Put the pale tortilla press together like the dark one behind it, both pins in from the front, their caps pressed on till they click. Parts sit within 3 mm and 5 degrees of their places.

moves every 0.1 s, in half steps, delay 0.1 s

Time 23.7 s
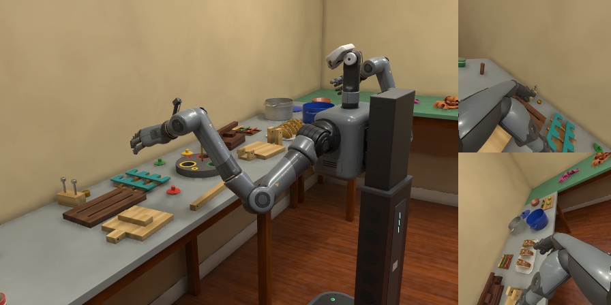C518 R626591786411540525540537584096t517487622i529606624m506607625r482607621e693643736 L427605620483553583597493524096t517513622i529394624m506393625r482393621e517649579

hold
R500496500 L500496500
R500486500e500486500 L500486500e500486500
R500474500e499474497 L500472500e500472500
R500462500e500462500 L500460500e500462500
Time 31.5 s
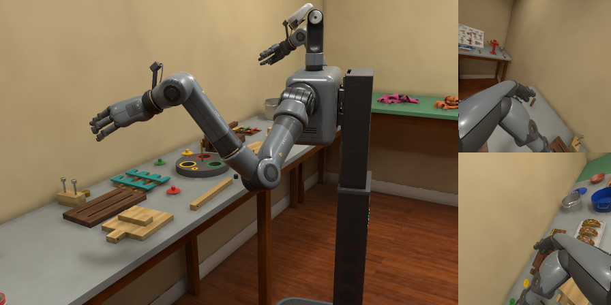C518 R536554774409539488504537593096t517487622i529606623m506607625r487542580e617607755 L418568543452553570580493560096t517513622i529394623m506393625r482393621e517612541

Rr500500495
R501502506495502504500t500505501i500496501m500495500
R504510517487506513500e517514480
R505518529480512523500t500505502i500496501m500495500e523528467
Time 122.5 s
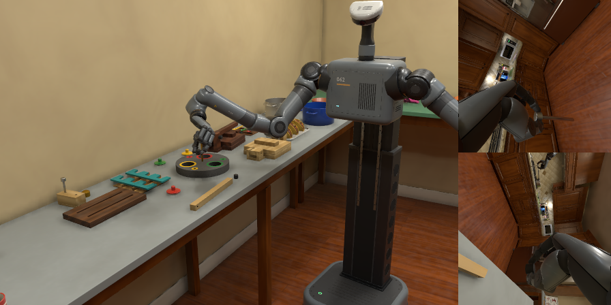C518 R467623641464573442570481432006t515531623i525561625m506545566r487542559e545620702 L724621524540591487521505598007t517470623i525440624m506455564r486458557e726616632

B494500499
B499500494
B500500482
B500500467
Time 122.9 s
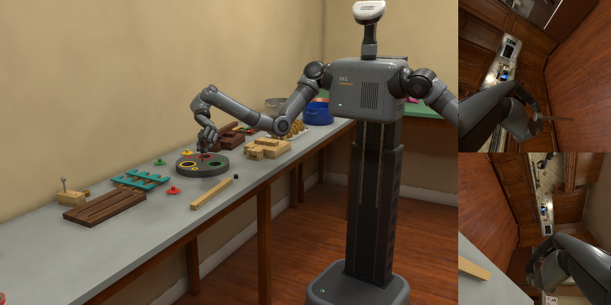C518 R469623645463573442570481431006t515531623i525561625m506545566r487542559e547619706 L726621526540591487521505598007t517470623i525440624m506455564r486458557e728616634

R499498509 L498496503 B500500454
B500500445
L494498501 B500500436
R497502501 B500500430
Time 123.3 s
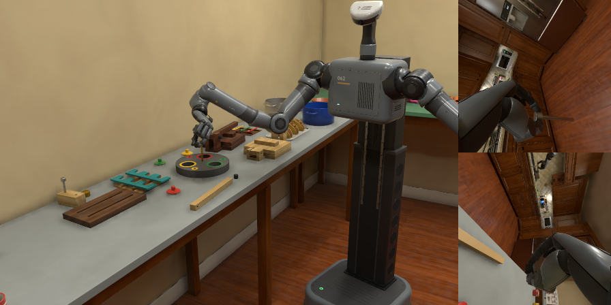C518 R462623668456573447561481423006t515531623i525561625m506545566r487542559e547619719 L701621518538591482533505594007t517470623i525440624m506455564r486458557e717616625

R499500502 L498500499 B500500426
B500500423
B500500423
L499498502 B500500426
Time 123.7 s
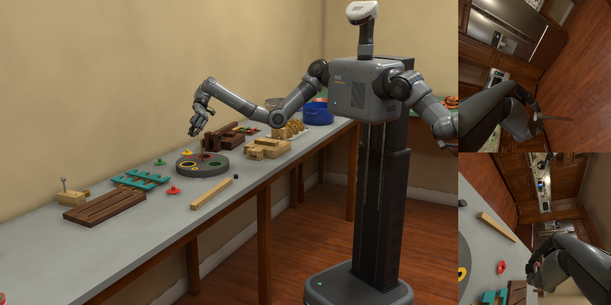C518 R456623709446573458543481412006t515531623i525561625m506545566r487542559e550619741 L657622511533591475553504585007t517470623i525440624m506455564r486458557e696616612

B500500431
R501500498 B500500439
L503498499 B500500449
R502498497 L504498500 B500500459
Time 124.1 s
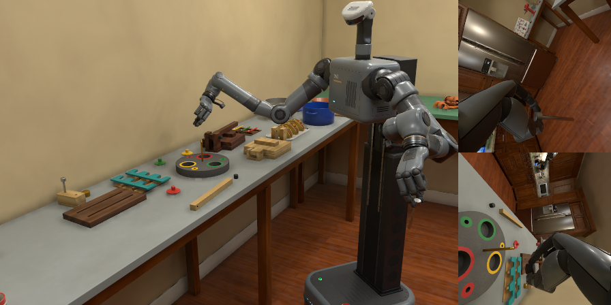C518 R459623750439573470524481405006t515531623i525561625m506545566r487542559e557619761 L614622514527591468569504572007t517470623i525440624m506455564r486458557e673616604

L504500500 B500500472
R499500497 B500500485
R499500494 L505500496
hold
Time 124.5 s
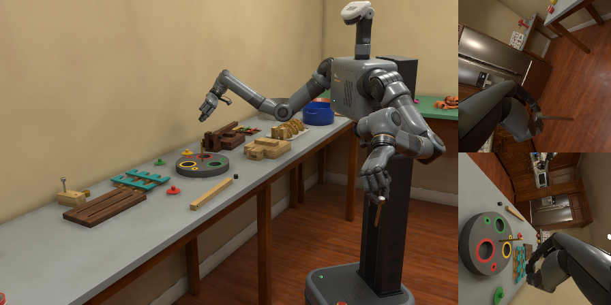C518 R463623768436573476515481403006t515531623i525561625m506545566r487542559e562620769 L595621518524591466576504565007t517470623i525440624m506455564r486458557e663616603

hold
hold
hold
hold
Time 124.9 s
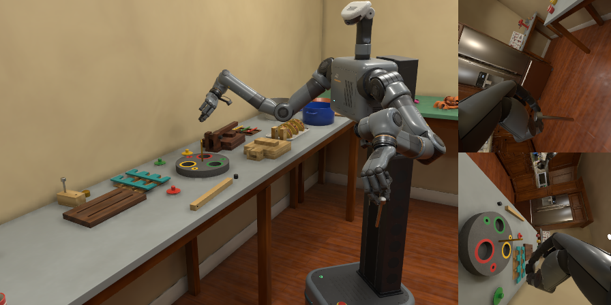C518 R463623766436573476515481403006t515531623i525561625m506545566r487542559e562619769 L596622518524591466576504565007t517470623i525440624m506455564r486458557e664616603

hold
hold
Le509490497
L500498500e531470489
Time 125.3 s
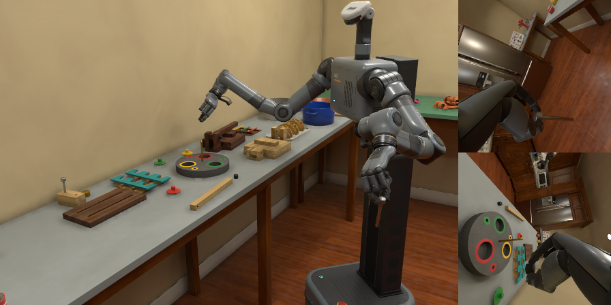C518 R463623766436573476515481403006t515531623i525561625m506545566r487542559e562620769 L596622518524591466575505565007t517470623i525440624m506455564r486458557e664616603

Lt502489497i499509497e544452483
Le545444481
Le543440485
Le531452489
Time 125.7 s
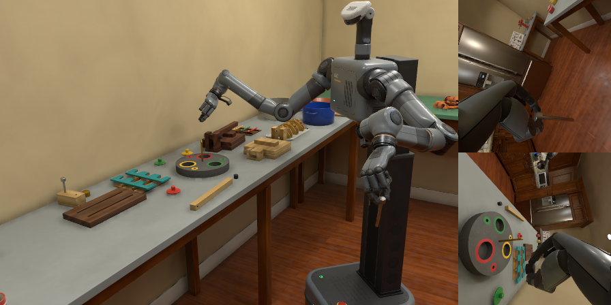C518 R463623767436573476515481403006t515531623i525561625m506545566r487542559e562620769 L596621518525591466575504565006t517470623i525440624m506455564r486458557e671607600

hold
hold
L500498500
hold
hold
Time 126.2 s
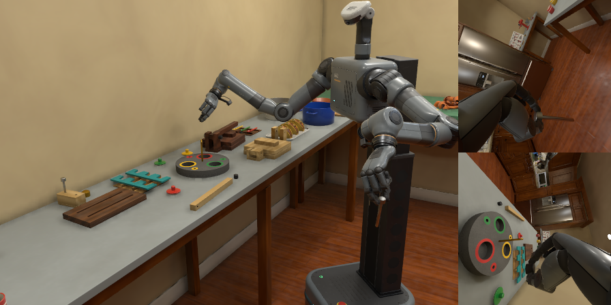C518 R463623767436573476515481403006t515531623i525561625m506545566r487542559e562619769 L596621518524591466576504565006t517470623i525440624m506455564r486458557e675601598

R521514501499498490500 L495502526505496503500
R540530504500496478500 L490506556509494504500
R551538506499494464500 L486510581514490504500
R552540505499496454500t502506499e508504529 L482512595517488506500e509516513
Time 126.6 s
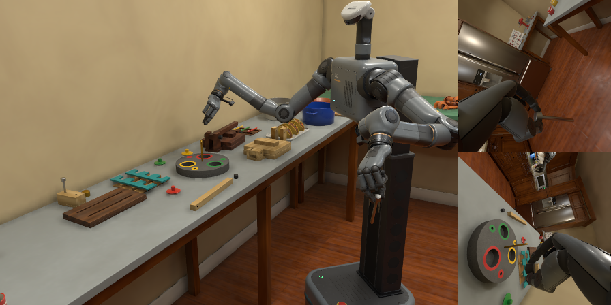C518 R469627767445580475514479403006t515531623i525561625m506545566r487542559e563621769 L595623526523593471573503568006t517470623i525440624m506455564r486458557e676603599

R547538504496500450500e511504543 L479514603520488506500
R543536506495504449500t502508498i499493498r500500499e510502544 L478516605522488507500
R537532505494508451500t502506499i500494499m500500499e509500541 L476516604522486507500
R534530503494512451500i500495499e510500540 L474518600522486507500
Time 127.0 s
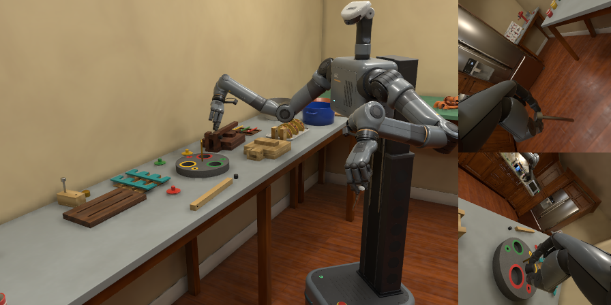C518 R480636768477594473504473404006t515531623i525561625m506545566r487542559e565622776 L590626548520597486567496574006t517470623i525440624m506455564r486458557e677607602

R531528503491516451500e513500539 L470518599522486507500
R530528505489520455500m500500501r500500501e517502537 L467518600523486508500
R527526506488522456500e519502536 L465516599523486508500
R527526506488522456500i499493498e519502536 L461516598522486507500
